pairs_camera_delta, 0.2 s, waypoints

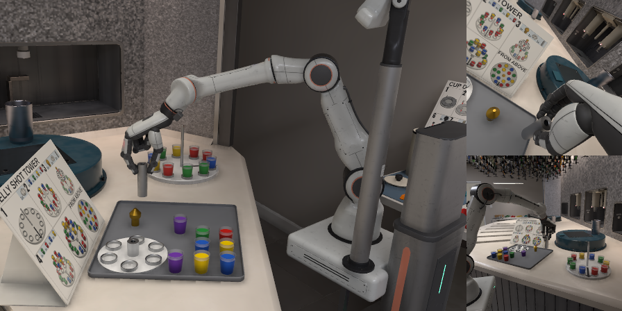R -292 40 1575, -6 94 33, -100 -6 -3, 23, tips 22 43 176, 34 87 177, 9 88 178, -14 58 84, -30 58 76. Camera 719, 6 -94 -33

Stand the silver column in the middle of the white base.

position x=+35 y=-112 z=+92 rotation rx=-0.7 ry=+8.9 rz=+3.1 grip=-14 thumb thumb_x=+1 thumb_y=+24 thumb_z=-7 index index_x=-2 index_y=-10 index_z=-3 middle middle_x=+0 middle_y=-12 middle_z=-5 ring ring_x=-1 ring_y=+3 ring_z=-4 little little_x=+0 little_y=+1 little_z=-3
